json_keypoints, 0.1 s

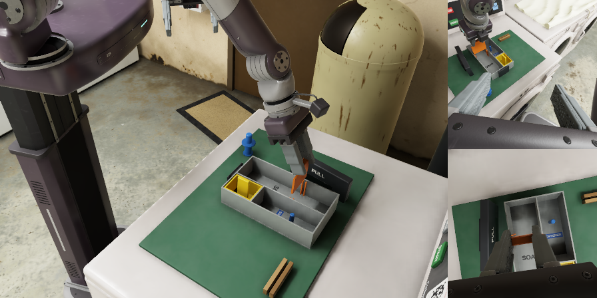R 569 -119 131, 42 -14 -90, -33 -94 -1, 31. L 275 61 315, 32 -75 -58, -93 -37 -4, 94. Camera 578 -749 680, -21 74 -64, 96 27 0
{"right": {"points": [519.4, -102.8, 239.3, 577.8, -95.2, 131.7, 561.0, -143.3, 131.2]}, "left": {"points": [236.6, 150.9, 384.7, 222.0, 39.8, 313.4, 327.9, 81.6, 317.6]}}

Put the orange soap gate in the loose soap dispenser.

{"right": {"points": [519.0, -101.0, 237.5, 576.5, -96.3, 130.0, 562.0, -137.9, 129.5]}, "left": {"points": [236.4, 150.9, 384.7, 221.8, 39.8, 313.3, 327.8, 81.5, 317.7]}}
